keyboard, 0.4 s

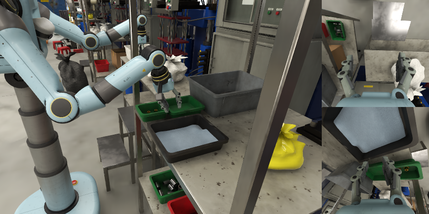R 54 375 730, 33 91 24, -94 30 15, 39. L -120 331 1317, 0 100 0, -38 0 93, 104. Camera 497, 1 46 89, 100 -1 0

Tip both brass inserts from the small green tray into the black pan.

R> a23 f6 w23 i8 e15 j4
